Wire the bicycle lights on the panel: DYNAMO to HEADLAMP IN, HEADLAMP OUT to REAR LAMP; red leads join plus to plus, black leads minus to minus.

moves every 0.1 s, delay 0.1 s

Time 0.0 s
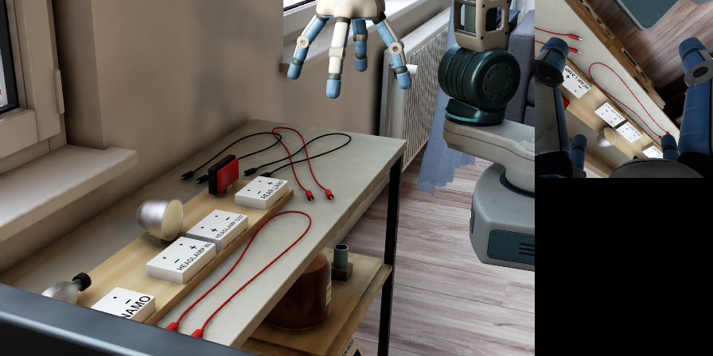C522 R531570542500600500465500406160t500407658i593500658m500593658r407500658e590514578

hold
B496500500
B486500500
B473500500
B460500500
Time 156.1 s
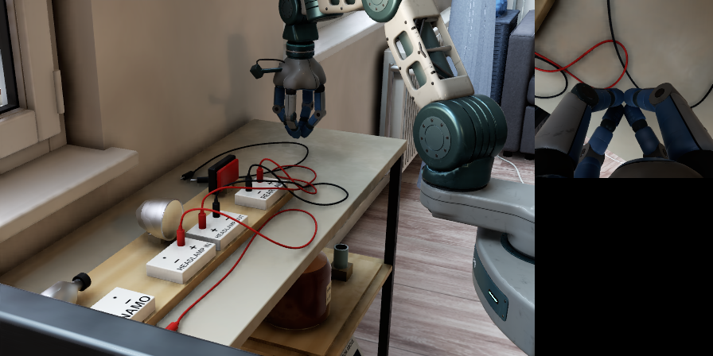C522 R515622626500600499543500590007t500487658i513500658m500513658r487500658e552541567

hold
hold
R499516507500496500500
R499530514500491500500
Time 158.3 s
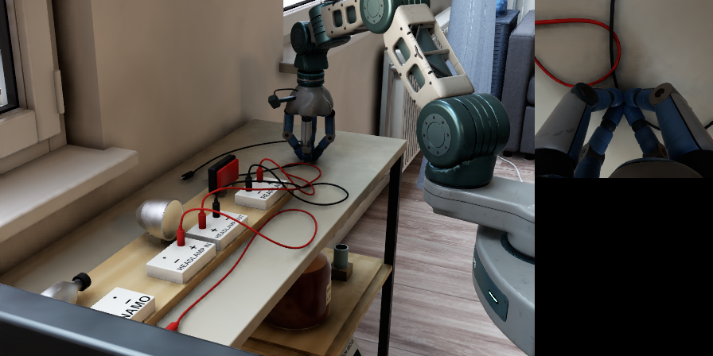C522 R523638637500600500516500599006t500487658i513500658m500512658r487500658e554547578

R518502512500494500500t500502499
R521502512500495500500
R524502513500495500500
R526502513500495499500t500503500
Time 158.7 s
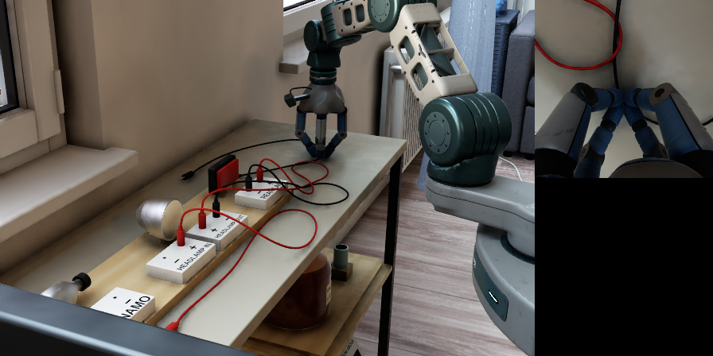C522 R530638642500600500508500600006t500488657i513500658m500512657r487500658e559547581

R526502512500496499500
R525502512500496500500
R526502513500496500500t500502499m500498499
R527502513500495499500
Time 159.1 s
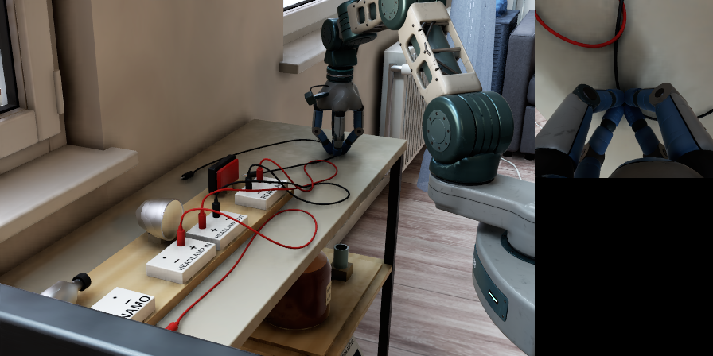C522 R541638647499600500501500600005t500489658i513500658m500512657r487500658e564546584

R525502512500496499500t500501499m500499500
R524502512500498500500
R523502513
R522502514
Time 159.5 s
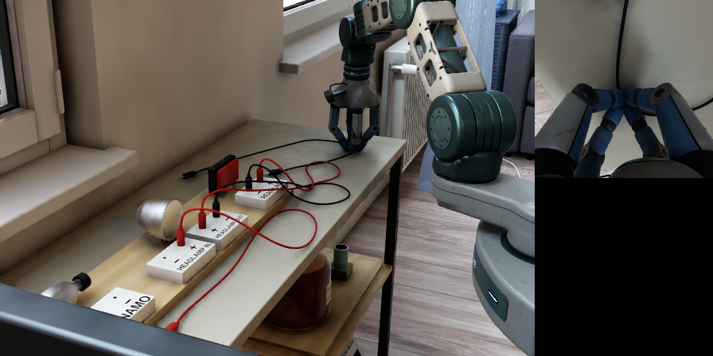C522 R550638652499600500497500600005t500488657i513500658m500512658r487500658e569547587

R522502514500500499500t500501499
R522502514
R522502513
R522502513
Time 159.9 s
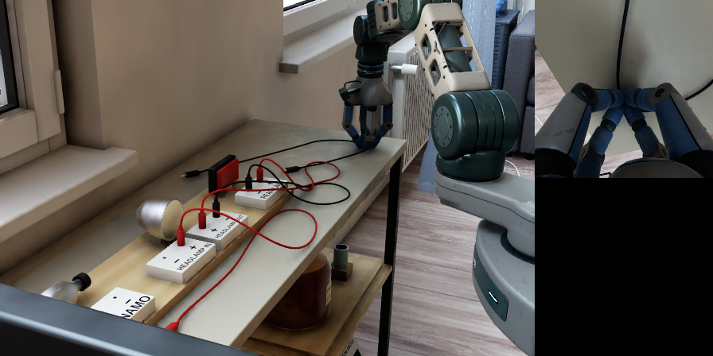C522 R558638657500600500496500600005t500488657i513500658m500512657r487500658e573549591

R522502513
R522502514t500501500
R520502512
R513502508
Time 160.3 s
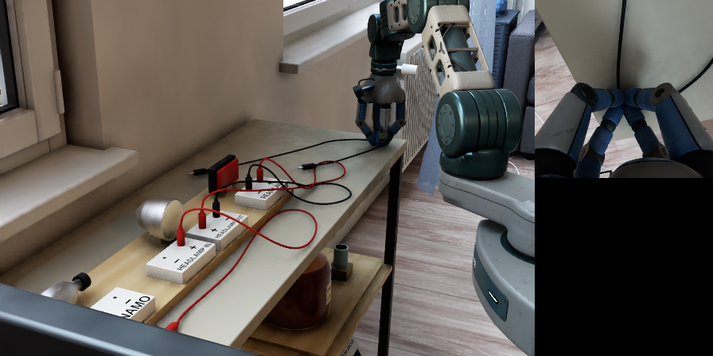C522 R567638663500600500496500600005t500488657i513500658m500512657r487500658e578551595

R506502503
R502502501m500501500
hold
hold
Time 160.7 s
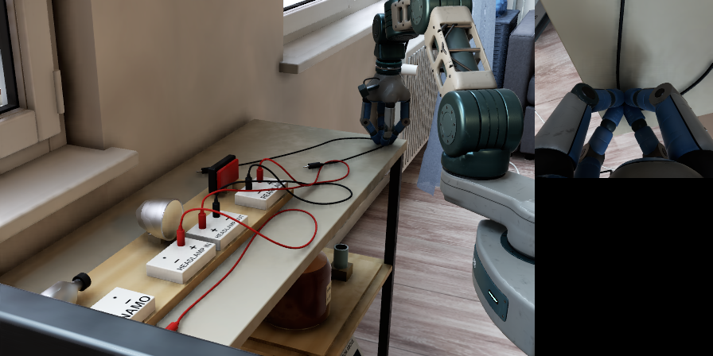C522 R568638663500600500496500600005t500488657i513500658m500512657r487500658e579551595

hold
hold
R501494500t500498500i502500500m500503500r498500500
R500487500t500494500i505500500m500507500r495500500
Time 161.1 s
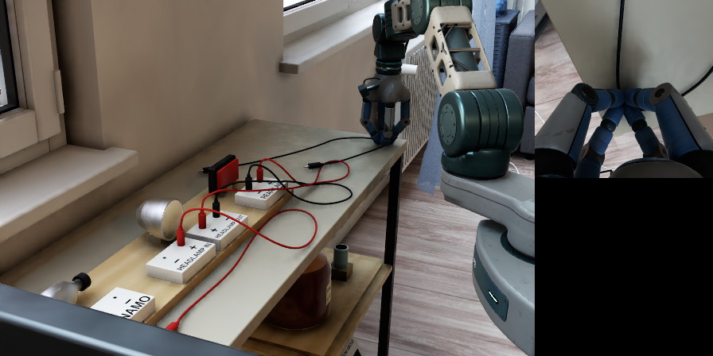C522 R568637663500600500496500600006t500488657i513500658m500513657r487500658e579551595

R494481494500501500500t500488500i511500500m500512500r489500500
R485479486500503500500m500510500
R475479477500505500500
R467481470500506500500
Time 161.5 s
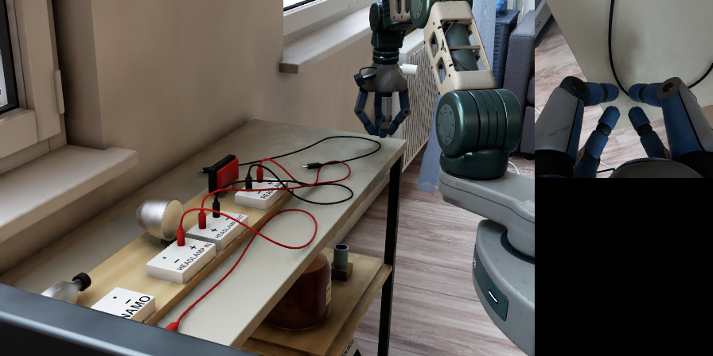C522 R562629658500600500501500600028t500476657i523500658m500524657r477500658e576546589

R462484465500507500500
R460486463499509500500
R460489462499509500500
R461492463500508500500
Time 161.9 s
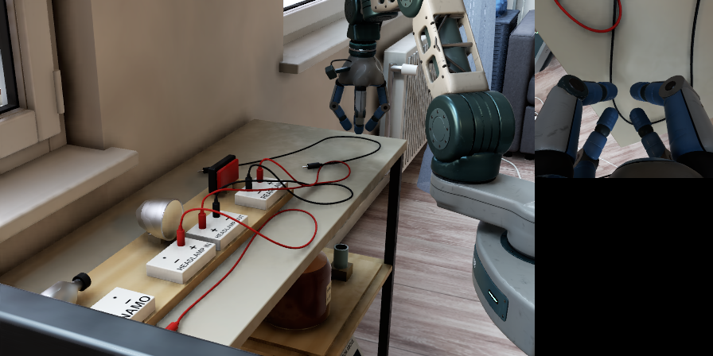C522 R548623645500600500511500599030t500476657i524500658m500524657r476500658e570540579

R464495467500507500500
R468498471499506500500
R475503477499504500500
R481507482500502500500
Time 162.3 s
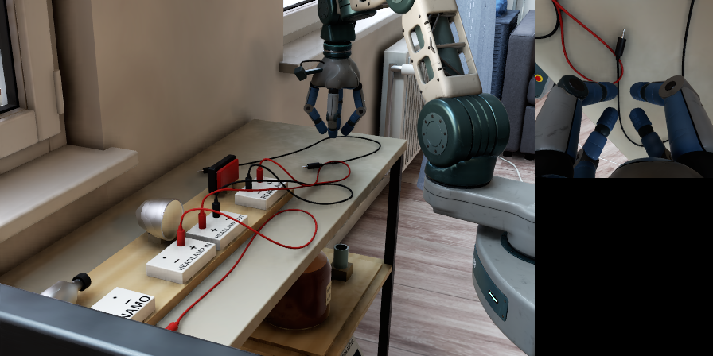C522 R532622630500600500521500598030t500476657i524500658m500524657r476500658e561537567

R489505490500501500500
hold
hold
hold
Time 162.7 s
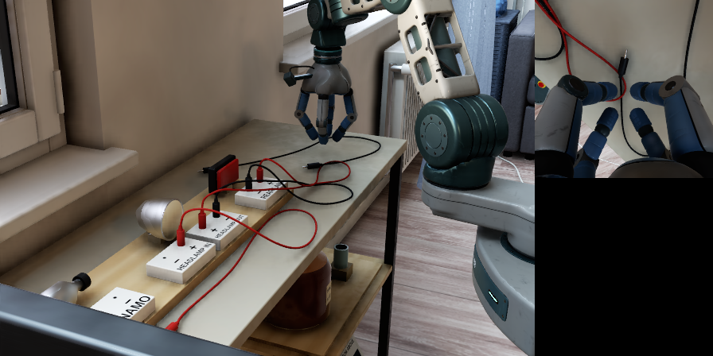C522 R529623628500600500522500598030t500476657i524500658m500524657r476500658e560536566

R495503496500507500500
R489507493500513500500
R486509490500516500500
R486509491500516500500
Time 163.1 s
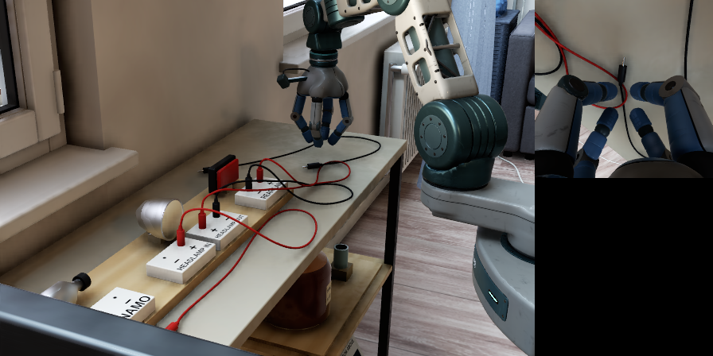C522 R526626625500600500537500593030t500476657i524500658m500524657r476500658e557537565

R480514491500510500500
R475520491
R478522492
R486520495
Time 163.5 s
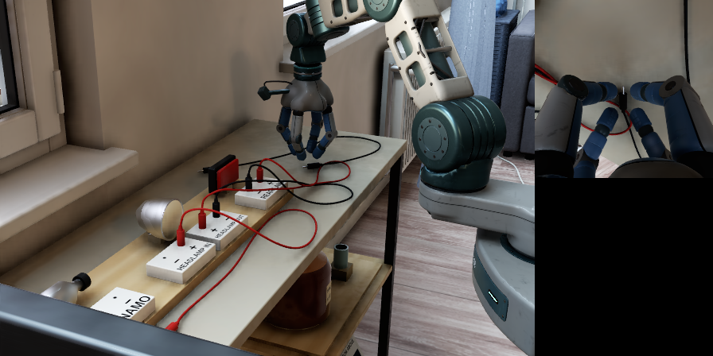C522 R517633622501600500545500589030t500476657i524500658m500524657r476500658e552540565

R494515498
R500511500
R506506502
R510503503
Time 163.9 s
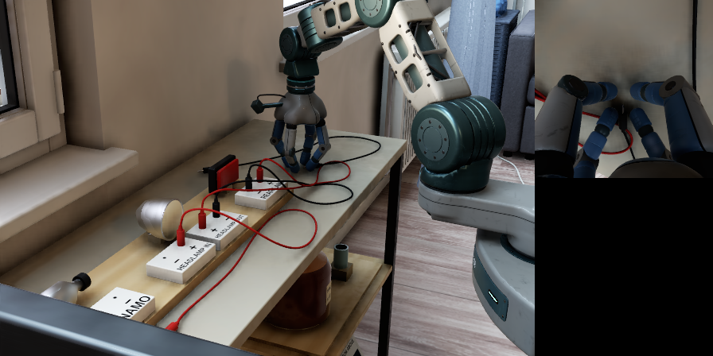C522 R516638622500600500545500589030t500476657i524500658m500524657r476500658e551542566

R514501504
R516501505r499500500
R517501506
R517501506
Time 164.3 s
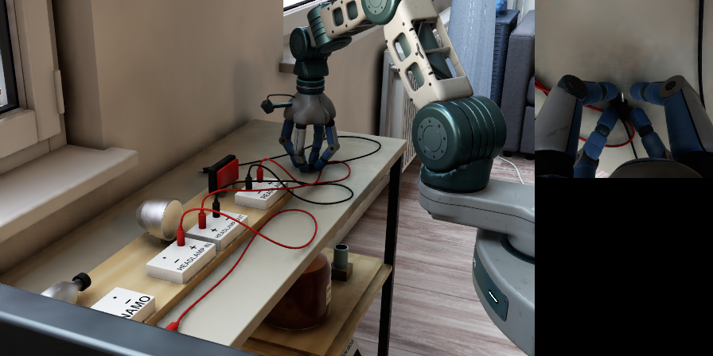C522 R522638623500600500545500589030t500476657i524500658m500524657r477500658e554541567

R517501505i501500500
R515501505
R510501503r498500500
hold
